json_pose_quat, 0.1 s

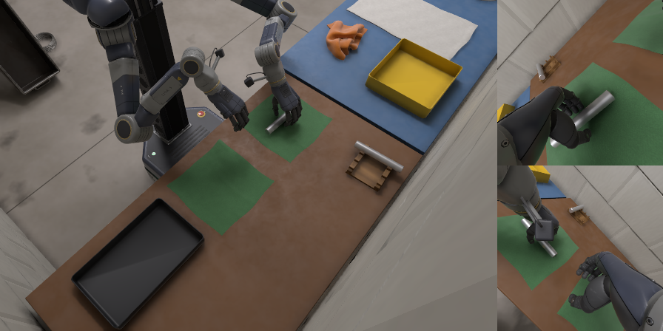R 486 -122 977, 0 0 -100, 97 24 0, 41, tips 15 19 125, 21 74 125, 4 75 125, -12 76 122, -27 78 109. L 560 51 878, 0 0 -100, -99 17 0, 42, tips 15 -18 124, 21 -75 125, 4 -75 125, -13 -76 122, -27 -77 109. Base. Camera 998 -641 1910, -33 39 -86, 75 66 0
{"right": {"position": [0.486, -0.122, 0.977], "rotation": [0.000, -0.616, -0.788, -0.002], "gripper": 0.041, "thumb": [0.015, 0.019, 0.125], "index": [0.021, 0.074, 0.125], "middle": [0.004, 0.075, 0.125], "ring": [-0.012, 0.076, 0.122], "little": [-0.027, 0.078, 0.109]}, "left": {"position": [0.560, 0.051, 0.878], "rotation": [0.002, 0.645, -0.764, 0.000], "gripper": 0.042, "thumb": [0.015, -0.018, 0.124], "index": [0.021, -0.075, 0.125], "middle": [0.004, -0.075, 0.125], "ring": [-0.013, -0.076, 0.122], "little": [-0.027, -0.077, 0.109]}, "base": [0.000, 0.000, 0.000]}

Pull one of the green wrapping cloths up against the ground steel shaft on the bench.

{"right": {"thumb": [0.015, 0.018, 0.124], "index": [0.021, 0.075, 0.125], "ring": [-0.012, 0.075, 0.122]}, "left": {"position": [0.560, 0.051, 0.887], "middle": [0.004, -0.076, 0.125], "ring": [-0.013, -0.076, 0.121], "little": [-0.027, -0.078, 0.109]}}
